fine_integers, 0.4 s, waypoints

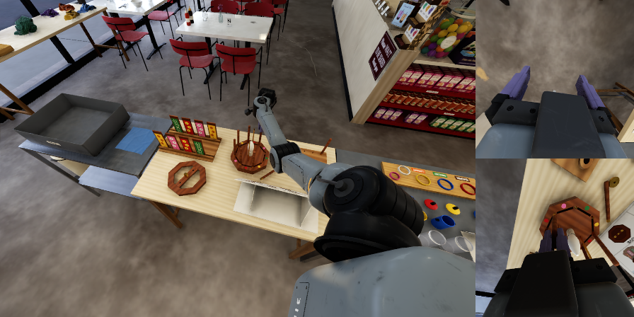R 357 -766 184, 0 0 -100, -71 70 0, 12. L 276 168 169, 18 0 -98, 0 -100 0, 94. Base. Head -66 55. Camera 190 -66 901, 24 -52 -82, -91 -41 0
35680,-76557,18385,12146,-28959,29,1184,27648,16848,16939,-31262,-23,-2878,9400,0,0,0,-11495,9582

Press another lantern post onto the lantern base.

35731,-76549,17185,12149,-28954,26,0,27651,16845,16942,-31261,-21,-2879,9400,19,4,1,-11491,9583
